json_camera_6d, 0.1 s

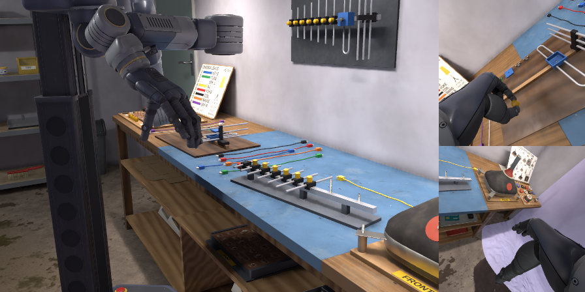R -95 -17 845, 3 97 25, 91 8 -41, 96, tips 15 -12 123, 21 106 124, 4 106 125, -13 107 122, -28 104 102. L -193 -146 1916, 7 96 27, -88 19 -43, 3, tips 15 -32 124, 16 -56 126, 7 -45 63, -10 -43 56, -22 -42 51. Base. Camera 452, -4 -97 -24
{"right": {"position": [-0.095, -0.017, 0.845], "rotation": [0.419, -0.237, 0.876, 0.907, 0.075, -0.414], "gripper": 0.096, "thumb": [0.015, -0.012, 0.123], "index": [0.021, 0.106, 0.124], "middle": [0.004, 0.106, 0.125], "ring": [-0.013, 0.107, 0.122], "little": [-0.028, 0.104, 0.102]}, "left": {"position": [-0.193, -0.146, 1.916], "rotation": [0.466, 0.204, -0.861, -0.882, 0.189, -0.432], "gripper": 0.003, "thumb": [0.015, -0.032, 0.124], "index": [0.016, -0.056, 0.126], "middle": [0.007, -0.045, 0.063], "ring": [-0.010, -0.043, 0.056], "little": [-0.022, -0.042, 0.051]}, "base": [0.000, 0.000, 0.000]}

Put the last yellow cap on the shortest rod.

{"right": {"position": [-0.095, -0.016, 0.845], "rotation": [0.419, -0.238, 0.876, 0.907, 0.076, -0.413], "gripper": 0.096, "thumb": [0.015, -0.012, 0.123], "index": [0.021, 0.106, 0.124], "middle": [0.004, 0.106, 0.125], "ring": [-0.013, 0.107, 0.122], "little": [-0.028, 0.104, 0.102]}, "left": {"position": [-0.153, -0.139, 1.880], "rotation": [0.460, 0.204, -0.864, -0.885, 0.187, -0.427], "gripper": 0.000, "thumb": [0.016, -0.043, 0.121], "index": [0.018, -0.045, 0.122], "middle": [0.007, -0.045, 0.063], "ring": [-0.011, -0.043, 0.055], "little": [-0.021, -0.042, 0.051]}, "base": [0.000, 0.000, 0.000]}
